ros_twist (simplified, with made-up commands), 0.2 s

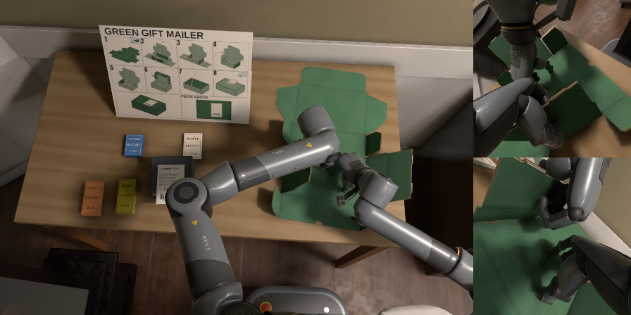R 514 -71 18, 0 1 -100, 96 28 0, 44, tips 18 5 123, 27 88 125, 6 44 75, -13 40 66. L 532 33 75, 5 42 -91, 12 90 42, 4, tips 18 -19 108, 24 -37 87, 6 -44 75, -13 -40 67. Base. Camera 124 204 1213, 35 2 -94, 3 -100 -2

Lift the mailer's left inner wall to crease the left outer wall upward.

right_twist: {linear: {x: 0.000, y: 0.000, z: 0.000}, angular: {x: 0.00, y: 0.00, z: 0.00}}
right_gripper: {position: 0.029}
right_thumb: {thumb_x: 0.000, thumb_y: 0.000, thumb_z: 0.000}
right_index: {index_x: 0.000, index_y: 0.000, index_z: 0.000}
right_middle: {middle_x: 0.000, middle_y: 0.000, middle_z: 0.000}
right_ring: {ring_x: 0.000, ring_y: 0.000, ring_z: 0.000}
left_twist: {linear: {x: 0.020, y: 0.144, z: 0.058}, angular: {x: -0.69, y: 0.10, z: 0.00}}
left_gripper: {position: 0.002}
left_thumb: {thumb_x: 0.000, thumb_y: 0.000, thumb_z: 0.000}
left_index: {index_x: 0.001, index_y: 0.031, index_z: -0.012}
left_middle: {middle_x: 0.000, middle_y: 0.000, middle_z: 0.000}
left_ring: {ring_x: 0.000, ring_y: 0.000, ring_z: 0.000}
cmd_vel: {linear: {x: 0.000, y: 0.000}, angular: {z: 0.01}}
